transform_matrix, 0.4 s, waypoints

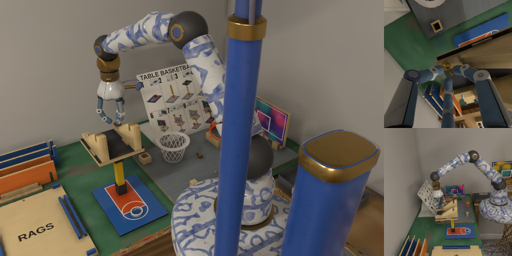R 569 154 1036, 0 -1 -100, -64 77 0, 21, tips 0 -19 146, 16 10 147, -16 9 146. Base. Camera -461 493 1657, 72 -45 -53, -52 -85 1
matrix: -0.771 -0.637 -0.004 0.569 -0.637 0.771 -0.007 0.154 0.007 -0.003 -1.000 1.036; gripper: 0.021; thumb: 0.000 -0.019 0.146; index: 0.016 0.010 0.147; middle: -0.016 0.009 0.146
base: 0.000 0.000 0.000

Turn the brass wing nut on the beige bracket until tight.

matrix: -0.995 -0.098 -0.007 0.574 -0.098 0.995 -0.004 0.151 0.008 -0.003 -1.000 1.027; thumb: 0.000 -0.019 0.147; middle: -0.016 0.010 0.147
